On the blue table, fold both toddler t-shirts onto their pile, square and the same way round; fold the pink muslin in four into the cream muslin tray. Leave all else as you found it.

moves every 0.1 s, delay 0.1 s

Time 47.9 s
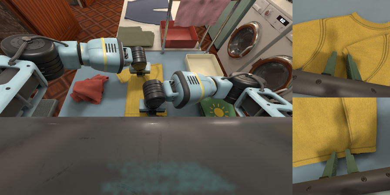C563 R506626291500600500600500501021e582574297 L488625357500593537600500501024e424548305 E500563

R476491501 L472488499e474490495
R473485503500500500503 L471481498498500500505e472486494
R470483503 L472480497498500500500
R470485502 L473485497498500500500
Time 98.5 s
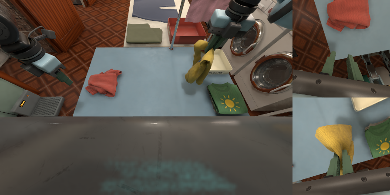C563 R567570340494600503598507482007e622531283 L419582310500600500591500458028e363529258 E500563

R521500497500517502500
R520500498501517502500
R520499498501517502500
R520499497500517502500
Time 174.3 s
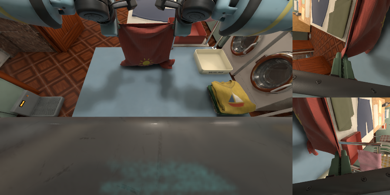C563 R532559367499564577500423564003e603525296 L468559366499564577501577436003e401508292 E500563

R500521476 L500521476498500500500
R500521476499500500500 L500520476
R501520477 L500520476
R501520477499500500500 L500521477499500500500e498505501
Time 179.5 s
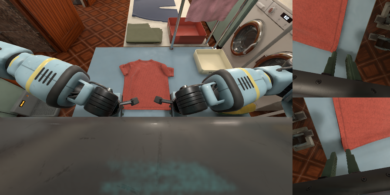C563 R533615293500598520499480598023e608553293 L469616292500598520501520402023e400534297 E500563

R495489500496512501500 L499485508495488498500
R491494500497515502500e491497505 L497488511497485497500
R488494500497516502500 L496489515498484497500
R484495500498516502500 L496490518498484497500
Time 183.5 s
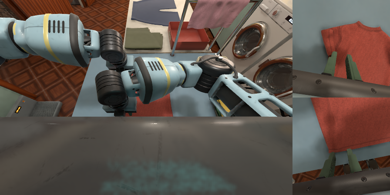C563 R478609285500600500600500501029e553562302 L473602340499594534600500501023e402532297 E500563

hold
hold
hold
R500500500
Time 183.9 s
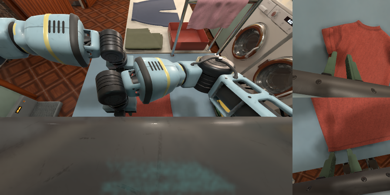C563 R478609285500600500600500501029e553562303 L473602340499594534600500501023e402532298 E500563

hold
hold
hold
R499501500 L499501501
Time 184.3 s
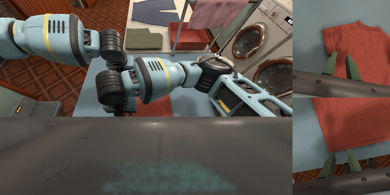C563 R478609285500600500600500501029e553562303 L473602340499594534600500501023e402532299 E500563

R496504499 L496506504500498500500
R492508498 L492513508500495500503
R487513498 L488520512500493500500
R484517497 L485524516500491500503
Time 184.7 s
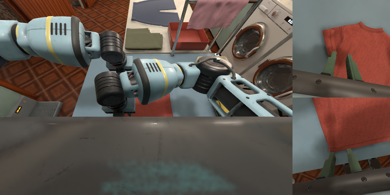C563 R476612285500600500600500501029e549564302 L470605343498594534600500506026e402535299 E500563

R485518497 L485525516500490500500
R487516497 L487523514500490500503
R491515498 L490520511500490500500e504509502
R494514499 L493518508500491500500e505508502
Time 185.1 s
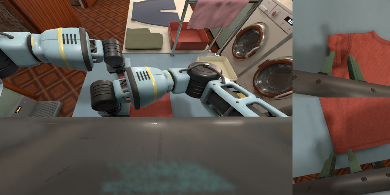C563 R470619284500600500600500501029e544567300 L464616349493594533598500520032e403541299 E500563

R497513500 L497516506500494500500e505508502
R499512500 L499515504e504508501
R500512500 L499514503
R500511500 L499512503
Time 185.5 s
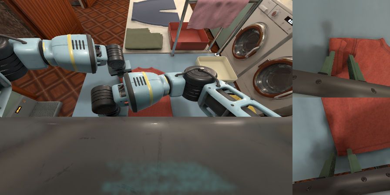C563 R469625284500600500600500501029e544570299 L463623351490594532596500527032e405544300 E500563

R500510499 L500512502
R500509500 L500509502
R500507500 L500506501
R500505500 L500504500
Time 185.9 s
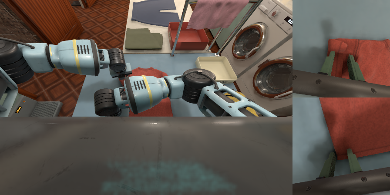C563 R469628284500600500600500501029e544571298 L462627352490594533596500527032e406546300 E500563

hold
hold
R501503500 L499502500
R502503500500500500494 L498501499500500499493
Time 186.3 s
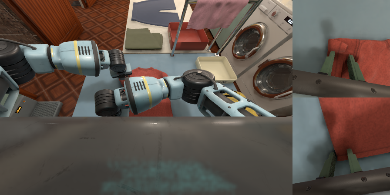C563 R469629284500600500600500501029e544572298 L462628352490594533596501527032e406547300 E500563

R503503501
R503503501500500500493 L498501500500500500494
R503503501 L498501500
R503503500500500500496 L498501500500500500495
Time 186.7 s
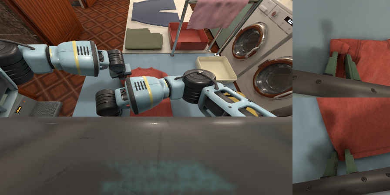C563 R470629284500600500600500502018e545572298 L462627352490594533596500527019e405547300 E500563

R503503500 L497501500
R503503500500500500493 L498501499500500500493
R504503500500500500493 L498501499500500500493
R503503501 L498501500500500500495
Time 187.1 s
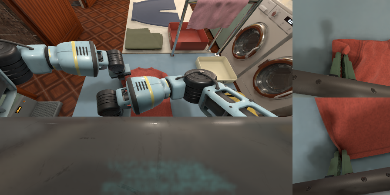C563 R471629284500600500600500502005e545572298 L461627352490594533596500527005e404547300 E500563

R503503501 L498501500
R503503500 L498501500
R503503500500500500495
hold
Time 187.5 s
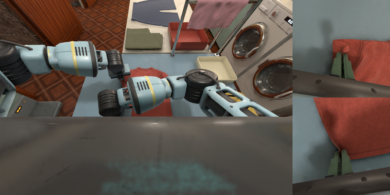C563 R471629284500600500600500502003e547572299 L460627352490594533596500527003e404547299 E500563

hold
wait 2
R501501500 L497497499500503500500
R501500500 L494492499500506500500
R501497500 L492487498500509500500
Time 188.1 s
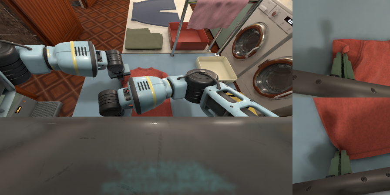C563 R472629284500600500600500502003e547572299 L459627351491594533597500525003e402546298 E500563

R501494500 L491483497500512500500e484486493
R501493500 L492482497500512500500e484485492
R501494500 L494483497500511500500e487488493
R501494500 L496483497500511500500
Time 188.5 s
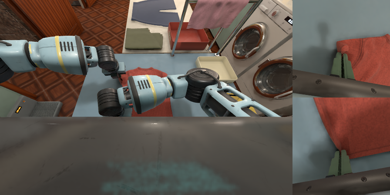C563 R472626284500600500600500502003e547570299 L456620350497594534600500509003e395540295 E500563

R502495500 L496485496500511500500
R502496501 L497488497500509500500
R502498500 L499492498500506500500
R502499500 L500496499
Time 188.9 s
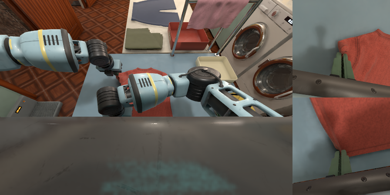C563 R473624284500600500600500502003e548570300 L455614349502594534600500494003e391537293 E500563

L500499500500501500500
hold
hold
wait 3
R499500499
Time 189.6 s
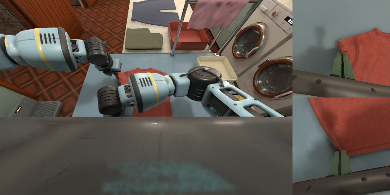C563 R473624284500600500600500502003e548570300 L455613348502594534600500493003e391537292 E500563

hold
hold
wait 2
R501499500500500502500 L503495499500501502500
R503497500500500505500e511498503 L508490499500503504500
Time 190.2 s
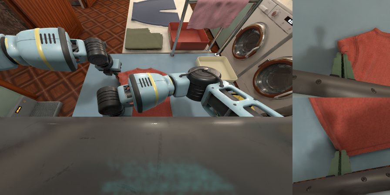C563 R473624283500600500600500502003e548570300 L455613348502594534600500493003e392537293 E500563

R505495500499500508500 L516486499500505507500
R506494500499500510500 L522484498500505509500
R508495500500500511500 L527486498500505510500e532486516
R509496500500501512500 L530489499500505510500e536487516
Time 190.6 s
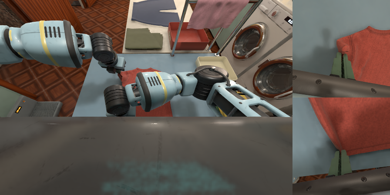C563 R475622283488599500599512502003e558571301 L462607348494594534598511486003e401532298 E500563

R510497500499501513500 L533493498499505510500e541492516
R511497500499500513500 L536496499499505509500e545496515
R512499501500500513500 L539501499499505509500e548499513
R513501501500500513500 L540506499500504509500e551504511
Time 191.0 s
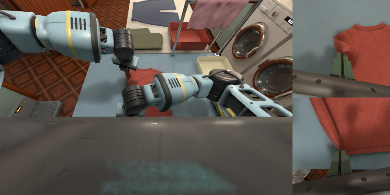C563 R480621284469595499595531501003e573574299 L477604348484593534595524479003e420530305 E500563

R513503500500500513500 L539512499500504509500e552509508
R512504500500500513500 L536516499499504509500e551512505
R510504500500500513500 L533519500499503508500e547514501
R509505500499500512500 L529523500499503508500
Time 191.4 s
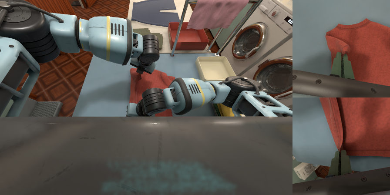C563 R485622284452588500588548501003e589579293 L493609347473590533589537473003e442535307 E500563

R507505500500500511500 L523521500500503507500
R506506500500500510500 L518521499500503507500
R505505500500500509500 L514517500500502505500
R504504500500500507500 L512514500500501504500
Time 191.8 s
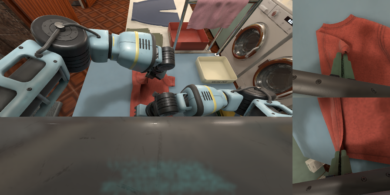C563 R488624284439579499579561501003e599582286 L502619347465587534584546469003e456542305 E500563

R502503500500500505500 L507509500500500503500
R501502500499500504500 L503506500500500502500
L501503501500500501500
hold
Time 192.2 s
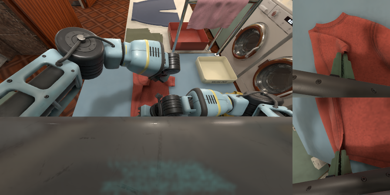C563 R489625284433574499574567501003e603583283 L505622348462586534582549469003e461545304 E500563

L500500500
hold
hold
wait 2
R500500500500500500510 L500500500500500500510
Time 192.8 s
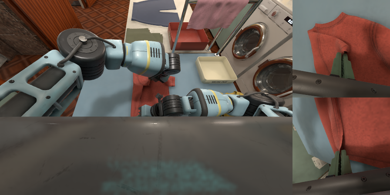C563 R489625284433574499574567501003e602583283 L505623348462586534582549469003e461545304 E500563

R500500500501500498505 L500500500500500499505
R500500500501500495506 L500501500500499498510
R501499500500500493500 L501501500501498496500
R502499500500500491516 L503502499501498494516
